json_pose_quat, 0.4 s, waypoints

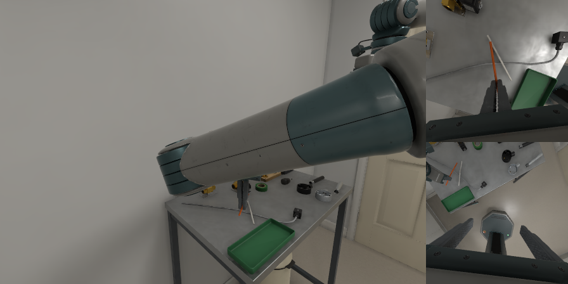R 438 65 1248, 0 0 -100, 0 -100 0, 128. L 585 398 916, 0 0 -100, -43 -90 0, 5. Camera -71 541 1326, 97 -5 -24, -6 -100 -2
{"right": {"position": [0.438, 0.065, 1.248], "rotation": [0.001, 1.000, -0.001, -0.001], "gripper": 0.128}, "left": {"position": [0.585, 0.398, 0.916], "rotation": [0.002, -0.976, 0.218, -0.002], "gripper": 0.005}}

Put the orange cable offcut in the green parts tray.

{"right": {"position": [0.438, 0.066, 1.248]}, "left": {"position": [0.464, 0.379, 0.916], "rotation": [0.000, -0.919, 0.394, 0.001], "gripper": 0.000}}
